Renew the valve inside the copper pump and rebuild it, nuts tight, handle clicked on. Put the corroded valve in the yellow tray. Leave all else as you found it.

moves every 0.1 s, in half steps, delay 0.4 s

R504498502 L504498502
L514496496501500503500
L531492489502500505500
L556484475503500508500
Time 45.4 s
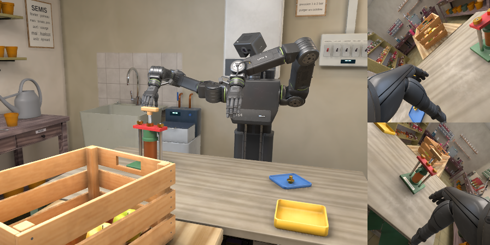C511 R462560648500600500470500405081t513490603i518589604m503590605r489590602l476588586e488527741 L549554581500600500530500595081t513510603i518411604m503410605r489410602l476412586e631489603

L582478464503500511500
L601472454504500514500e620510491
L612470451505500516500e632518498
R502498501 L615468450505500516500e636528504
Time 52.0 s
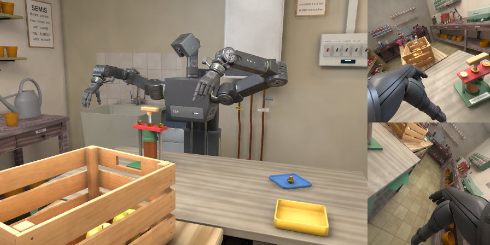C511 R378560686500600500457500410081t513490603i518589604m503590605r489590602l476588586e417527775 L515535569469594515544500590060t513511603i513412604m505463566r491466558l482468553e605514616

R521512414476502472500e439556457 Ll501500499
R533508382472500463500e421566431
R549498352472496458500e409564407
R570480329475492457500e404546377
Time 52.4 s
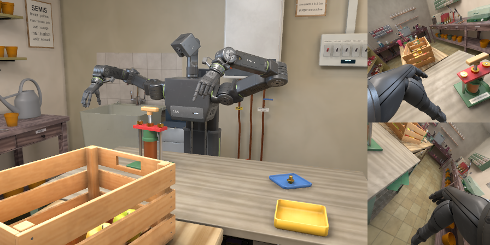C511 R378560684503600497457499410081t513490603i518589604m503590605r489590602l476588586e414530773 L516535569469594515544500590060t513511603i513412604m505464562r491466556l482467551e605514616

R593460316480490460500e409520355
R611442316488490467500e423490337 Le500502500
R625430328495490475500e442458331
R627420350500494487500e465424339
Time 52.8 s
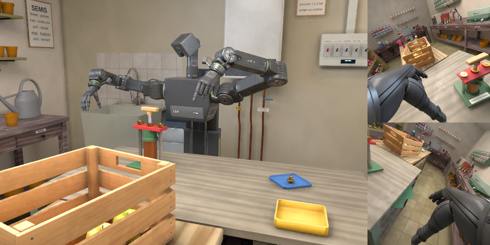C511 R383561666522596484456495410081t513490603i518589604m503590605r489590602l476588586e403538764 L515535569469594515544500590060t513511603i513412604m505464562r491466556l482467550e605514616

R620422376505498496500e489402358
R606428402505504503500e509394380
R586438428505508507500e521400409
R563450450502510510500e527414435
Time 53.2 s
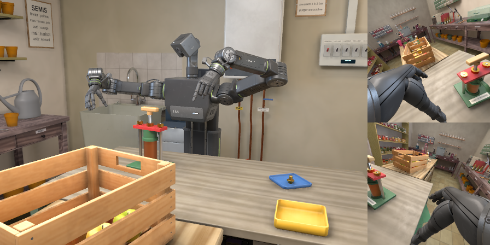C511 R401553634543588479461497408081t513490603i518589604m503590605r489590602l476588586e389539737 L515535569469594515544500590060t513511603i513412604m505464562r491466556l482467550e605514616

R541466470500508509500e523438460
R522480484
hold
R502498501500500500500
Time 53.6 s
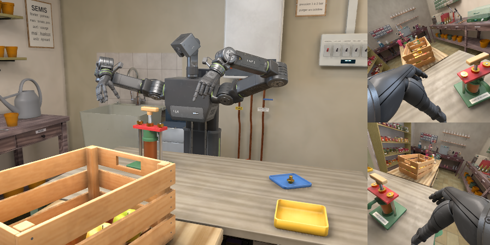C511 R421540613543589482460501408081t513490603i518589604m503590605r489590602l476588586e390518712 L516535569469594515544500590060t513511603i513412604m505464562r491466556l482467550e605515616

hold
hold
hold
hold
